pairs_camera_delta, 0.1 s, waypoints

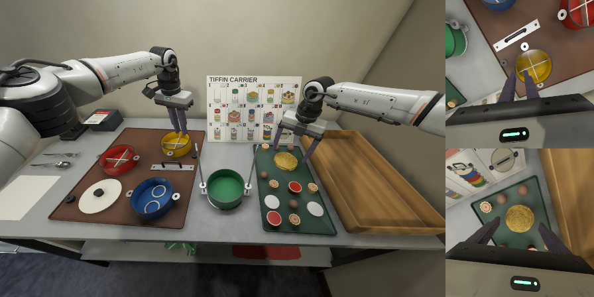R 268 18 599, 0 71 71, 84 39 -39, 108. L -171 -73 610, 0 70 71, -94 -25 24, 22. Base. Head 0 45. Camera 503, 0 -71 -71

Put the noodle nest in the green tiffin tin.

R: position x=+1 y=+16 z=+19 | L: position x=+1 y=+0 z=+0 | base forward=+0 left=+0 turn_left=+0.0 | head pan=+0.3 tilt=-0.4
